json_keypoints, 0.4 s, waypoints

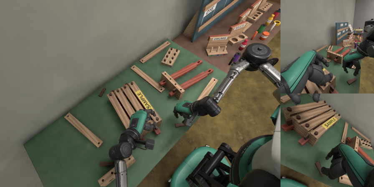R 395 6 86, -15 9 -98, 99 -4 -16, 15, tips 15 26 124, 15 68 125, 6 44 74, -10 40 66, -21 39 59. L 455 139 206, -19 -61 -77, -73 61 -30, 12, tips 15 -28 124, 15 -66 125, 6 -44 74, -10 -40 66, -21 -39 59. Base. Camera 291 325 828, 41 -32 -85, -68 -73 -6
{"right": {"points": [413.0, -5.5, 203.9, 377.3, 6.5, 88.7, 411.8, 5.2, 83.2], "thumb": [15.4, 25.8, 124.4], "index": [15.2, 68.1, 125.3], "middle": [6.1, 43.5, 74.5], "ring": [-9.6, 40.0, 65.8], "little": [-21.2, 38.7, 59.5]}, "left": {"points": [477.6, 212.1, 298.7, 443.1, 149.1, 201.3, 466.6, 129.5, 210.9], "thumb": [14.7, -27.9, 123.9], "index": [15.1, -66.0, 125.1], "middle": [6.3, -43.8, 74.0], "ring": [-9.6, -40.4, 65.6], "little": [-21.5, -38.8, 59.5]}, "base": [0.0, 0.0, 0.000]}

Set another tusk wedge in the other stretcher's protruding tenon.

{"right": {"points": [379.5, -2.4, 180.6, 359.7, 9.7, 61.5, 391.2, -7.9, 59.9], "thumb": [15.5, 25.0, 124.4], "index": [14.9, 68.9, 125.8], "middle": [5.7, 43.7, 74.4], "ring": [-9.7, 40.0, 65.9], "little": [-20.7, 38.7, 60.1]}, "left": {"points": [477.8, 212.2, 298.6, 443.3, 149.1, 201.1, 466.8, 129.6, 210.8], "thumb": [14.9, -27.8, 123.9], "index": [15.6, -65.4, 125.1], "middle": [6.3, -43.9, 73.8], "ring": [-9.6, -40.4, 65.7], "little": [-21.0, -38.6, 59.7]}}
